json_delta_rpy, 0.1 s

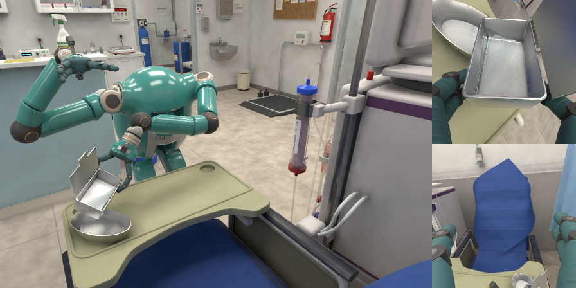R 431 -348 454, 99 11 -7, 11 -99 -2, 126, tips 0 -75 146, 12 74 147, -12 74 147. L 456 -364 102, 28 -69 -66, -52 -69 50, 79, tips 0 49 145, 12 -47 146, -12 -47 146. Camera 1307 -485 594, -76 50 -42, 55 84 -1

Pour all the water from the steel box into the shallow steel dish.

{"left": {"position": {"x": 1.3, "y": 0.5, "z": 1.4}, "rotation": {"roll": -1.0, "pitch": 1.7, "yaw": 0.1}, "grip": 0.51}}
